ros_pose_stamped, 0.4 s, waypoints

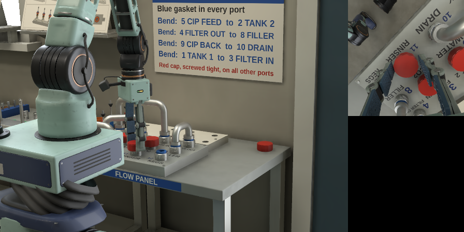R 367 70 71, 0 0 -100, 50 87 -1, 55. Base. Camera -889 -911 527, 81 54 -24, 55 -83 -2
pose: {position: {x: 0.3669, y: 0.0703, z: 0.0705}, orientation: {x: -0.258, y: -0.966, z: 0.002, w: 0.002}}
gripper: {position: 0.0549}
base: {forward: 0.0000, left: 0.0000, turn_left: 0.000}

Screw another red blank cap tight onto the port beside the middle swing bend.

pose: {position: {x: 0.3675, y: 0.0707, z: 0.0698}, orientation: {x: 0.023, y: -1.000, z: 0.000, w: 0.004}}
